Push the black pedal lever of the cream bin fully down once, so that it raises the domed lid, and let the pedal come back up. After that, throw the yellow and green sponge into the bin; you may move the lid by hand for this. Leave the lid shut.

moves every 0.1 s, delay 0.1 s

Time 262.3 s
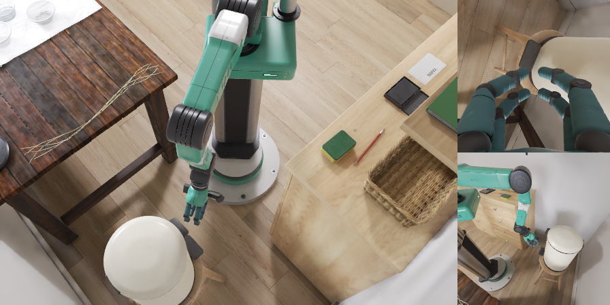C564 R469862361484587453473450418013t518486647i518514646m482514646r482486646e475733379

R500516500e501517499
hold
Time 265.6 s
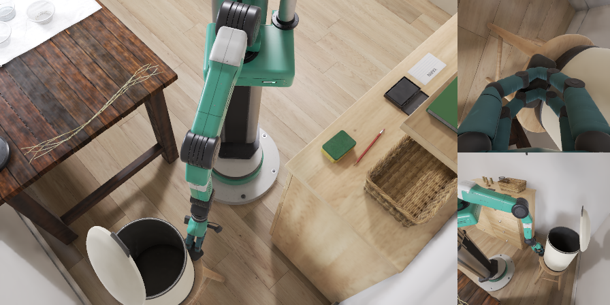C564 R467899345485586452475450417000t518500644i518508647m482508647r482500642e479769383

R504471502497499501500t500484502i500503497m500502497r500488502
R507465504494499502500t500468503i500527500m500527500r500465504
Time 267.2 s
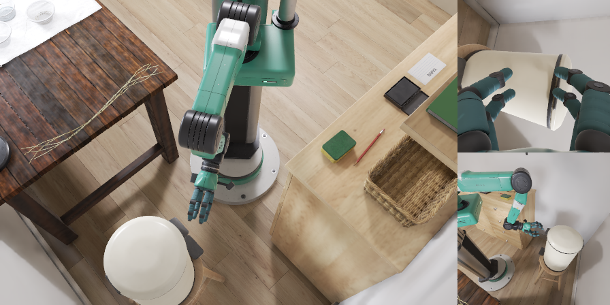C564 R474826351477536410491407466060t518462647i518538646m482538647r482462646e481734378

hold
R500500500499500500500
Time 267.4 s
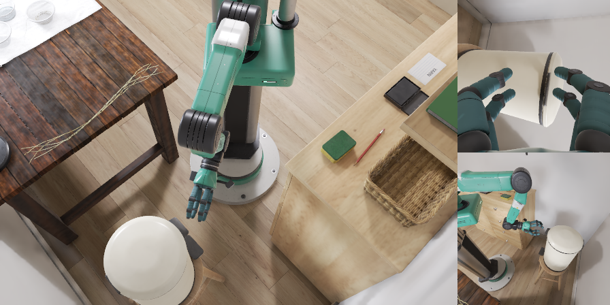C564 R474822351476532408492405469060t518462647i518538646m482538647r482462646e481734378

hold
hold
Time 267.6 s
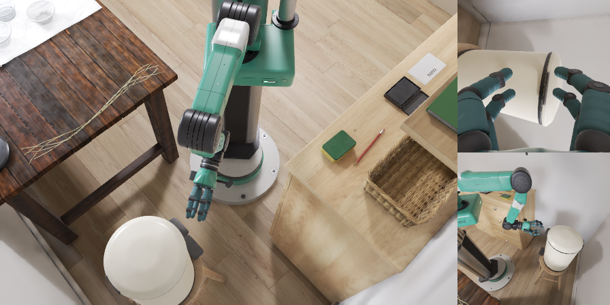C564 R474822351476531408492405470060t518462647i518538646m482538647r482462646e481734378

R493498493500501500500
R486495487500502500500
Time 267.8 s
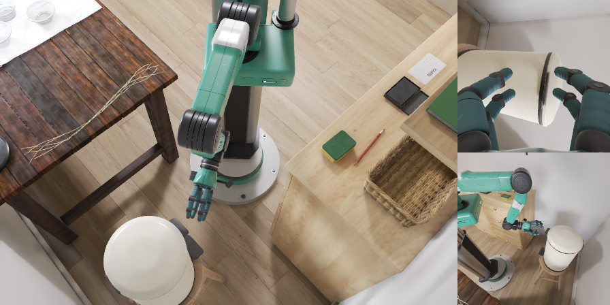C564 R474822351476531408492405470060t518462647i518538646m482538647r482462646e481734378

R479490481500503500500
R477486479500503500500
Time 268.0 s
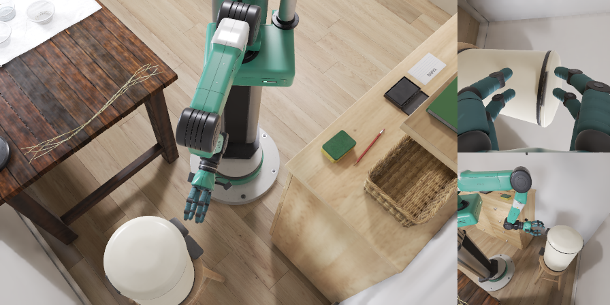C564 R471821348474531408492405470060t518462647i518538646m482538647r482462646e480732378

R482478484500503500500
R490472491
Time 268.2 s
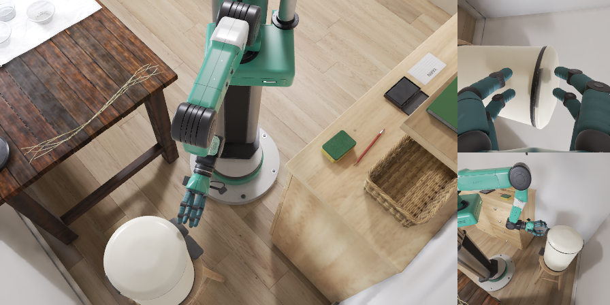C564 R466819344472530409491405471060t518462647i518538646m482538647r482462646e477727379

R496467497
R496466497
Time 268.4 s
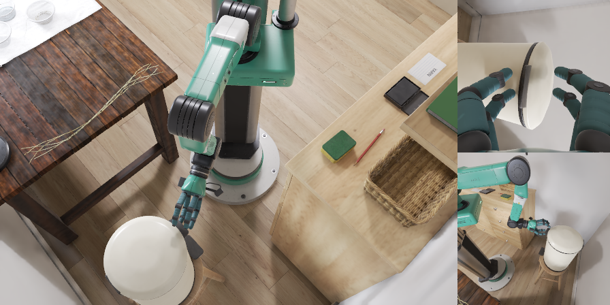C564 R464813342471531409491405471060t518462647i518538646m482538647r482462646e477721381

R493462494500501500500r500502500
R489458490500502500500r500503500
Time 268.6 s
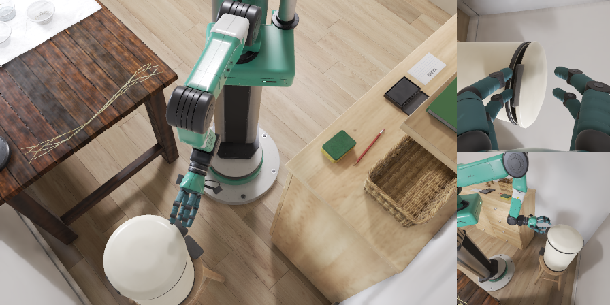C564 R463806341471531409491405471060t518462647i518538646m482538647r482460647e477713383

R484452485500502500500r500504500
R480449482500503500500
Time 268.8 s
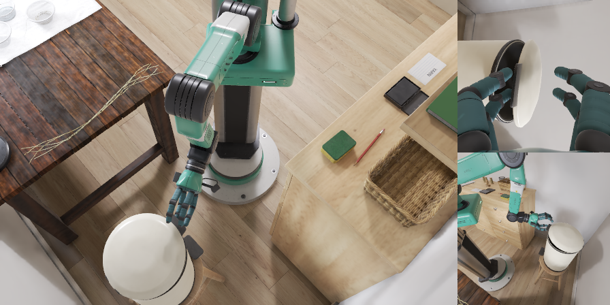C564 R461798339470531410490405471060t518462647i518538646m482538647r482459647e477704386

R477448479500503501500r500505500
R475449478500503501500
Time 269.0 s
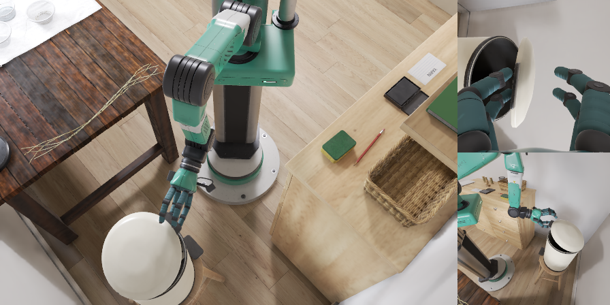C564 R458788336469531410489405471060t518462647i518538646m482538647r482460646e477693391

R472452475500503500500
R470455473500503500500
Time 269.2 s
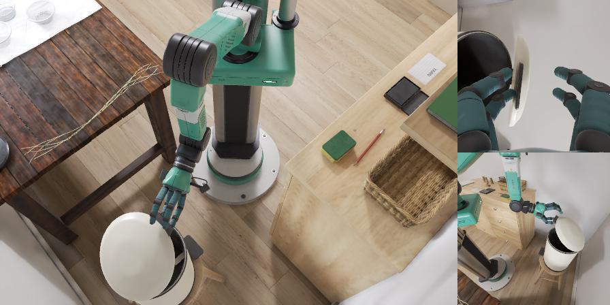C564 R453777332466531411489405471060t518462647i518538646m482538647r482463646e478683397

R468458470500503500500
R466462469500503500500
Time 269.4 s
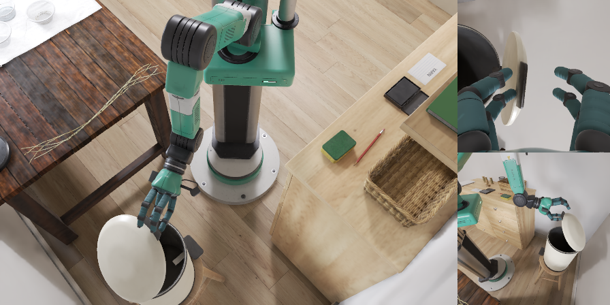C564 R447768326465531412488405471060t518462647i518538646m482538647r482463646e478676402

R463467467499503500500r500501500
R462472466499504501500
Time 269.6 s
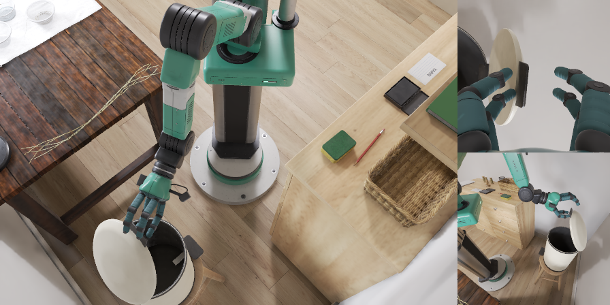C564 R441760320463531413488405471060t518462647i518538646m482538647r482463647e477673406

R464480468500503501500r500501500
R467485470500503500500
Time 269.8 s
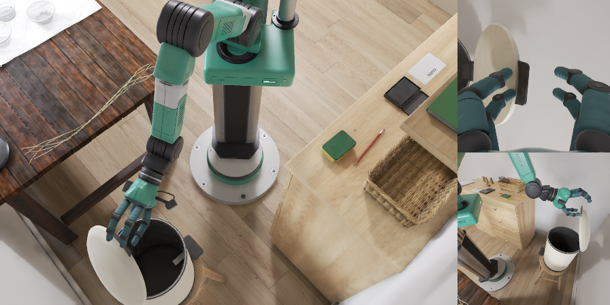C564 R433754313461530413487405472060t518462647i518538646m482538647r482463647e476673406

R473491477
R481494482500502500500
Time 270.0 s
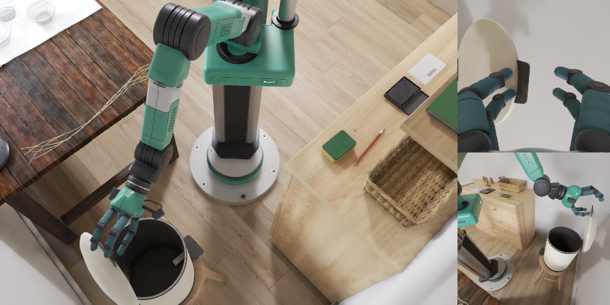C564 R426751307459531414487405472060t518462647i518538646m482538647r482463647e473675405

R490497490
Rr500499500
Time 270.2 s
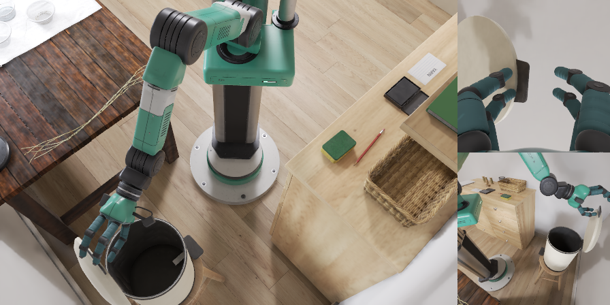C564 R422750303458531415486405473060t518462647i518538646m482538647r482463647e472677404

hold
R500501500
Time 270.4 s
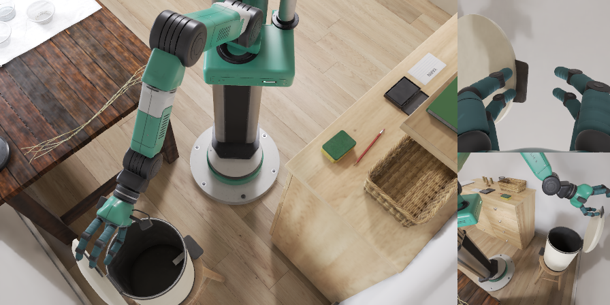C564 R421749302457531415486405473060t518462647i518538646m482538647r482463647e472678404

hold
R503500503501499500500
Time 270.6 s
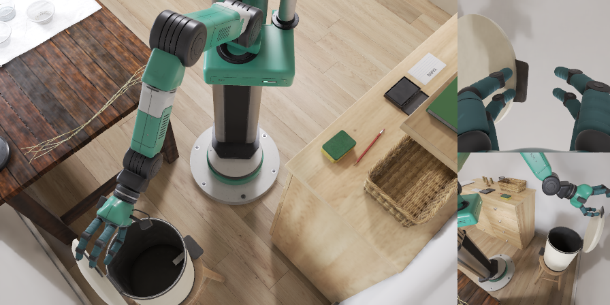C564 R421750302457531415486405473060t518462647i518538646m482538647r482462647e472678404

R510499509502499499500
R519498518504499497500
